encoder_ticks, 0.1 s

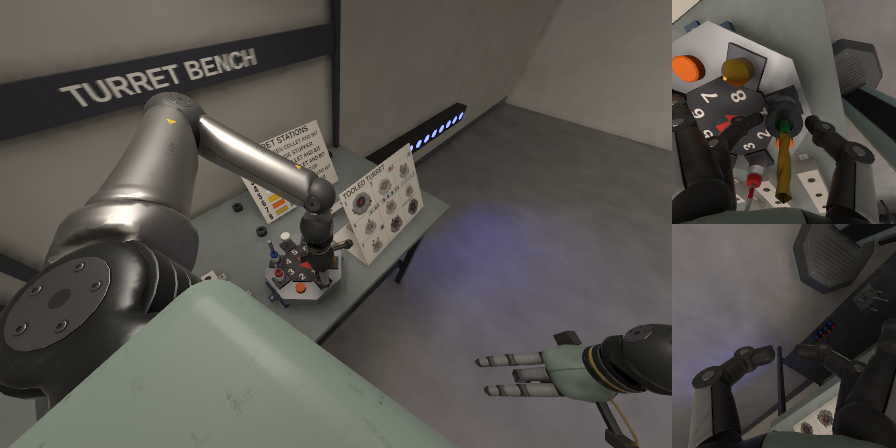R joints 112 60 -123 134 -70 1 40, 372 -264 202, -3 5 -100, -51 86 6, 18, tips 0 -19 129, 23 102 129, 0 17 131, -23 102 129. L joints 97 53 -124 129 -66 -14 -149, 370 255 120, 1 1 -100, -66 -75 -2, 48, tips 0 34 145, 23 -103 129, 0 -32 147, -23 -103 129. Torso joints 844. Base. Head 32 50. Camera 120 41 746, 54 35 -77, 54 -84 0
3324,2728,649,3571,1249,2061,2503,18,0,-19,129,23,102,129,0,17,131,-23,102,129,3155,2651,642,3518,1299,1884,354,48,0,34,145,23,-103,129,0,-32,147,-23,-103,129,844,0,0,2048,2417,2617

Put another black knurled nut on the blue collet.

3319,2728,646,3570,1252,2055,2501,18,0,-19,129,23,102,129,0,17,131,-23,103,129,3212,2663,658,3554,1261,1933,383,48,0,34,145,23,-102,130,0,-33,147,-23,-102,130,848,0,0,2048,2417,2617
